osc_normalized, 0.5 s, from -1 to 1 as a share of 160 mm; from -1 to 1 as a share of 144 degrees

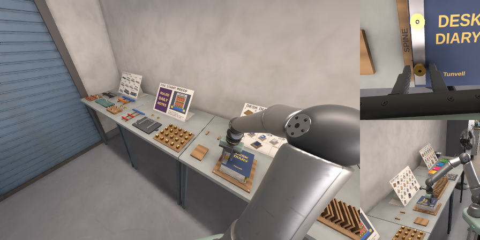R 427 -198 95, 0 0 -100, -67 -75 0, 33. Base. Head -9 34. Camera 20 137 654, 82 -12 -56, -15 -99 0

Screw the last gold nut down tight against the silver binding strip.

[0.002, 0.000, -0.002, 0.000, 0.000, -0.358, 0.79, 0.000, 0.000, 0.000, 0.000, 0.000]
